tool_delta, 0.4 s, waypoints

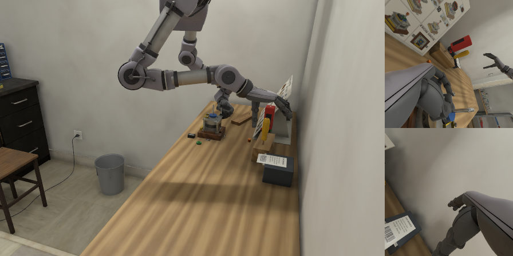R 283 371 916, 34 93 -10, 94 -34 8, 96, tips 15 -12 123, 26 105 124, 5 106 125, -16 106 122, -40 102 103. L 166 530 1401, -55 -7 -83, -76 -37 54, 0, tips 15 -39 108, 21 -50 109, 5 -44 69, -11 -41 61, -27 -38 55. Base. Camera 658, 1 41 91, 100 -3 0

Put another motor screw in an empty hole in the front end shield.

R500500500500500500500 L497498501499501500501t501497499i500504497m500500497r500499498l500499499
